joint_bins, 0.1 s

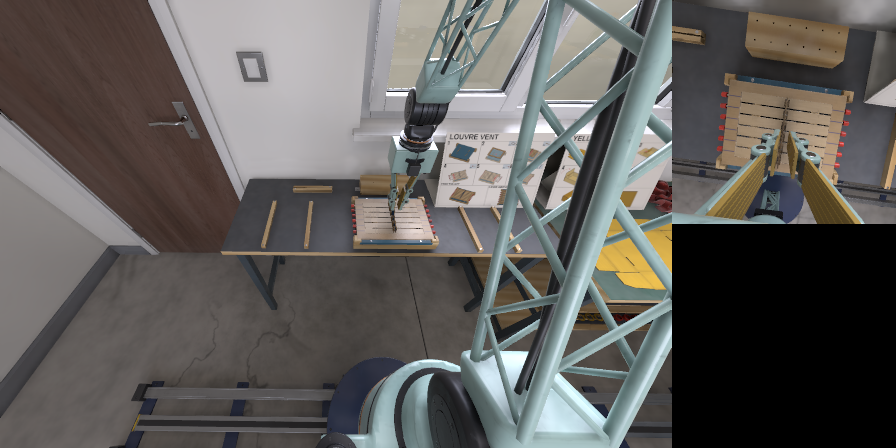R joints 1 29 124 0 28 -1, 640 -12 126, 0 0 -100, -1 -100 0, 15. Torso joints 13. Base. Head 0 50. Camera 57 210 707, 64 0 -77, 0 -100 0

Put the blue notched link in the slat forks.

134 128 126 128 130 122 0 128 128 128 128 128 128
